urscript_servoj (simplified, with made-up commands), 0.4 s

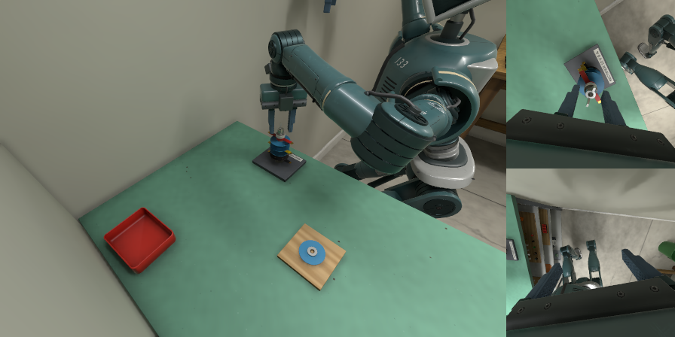R joints 157 33 -121 87 -38 105 -134, 374 -185 336, 0 0 -100, 0 -100 0, 110. L joints 133 66 -114 113 -69 98 -16, 385 309 137, 0 1 -100, -88 -48 -1, 41. Torso joints 251. Base. Camera 231 841 521, 30 -65 -70, -92 -39 -3
right: servoj([2.7407, 0.5680, -2.1168, 1.5199, -0.6587, 1.8327, -2.3425])
right: rq_move(0)
left: servoj([2.3227, 1.1444, -1.9981, 1.9736, -1.2060, 1.7084, -0.2859])
left: rq_move(161)
set_torso([0.251])
set_base([0.000, 0.000, 0.0000])

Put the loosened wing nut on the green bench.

left: servoj([2.3205, 1.1436, -1.9973, 1.9720, -1.2067, 1.7074, -0.2861])
left: rq_move(252)
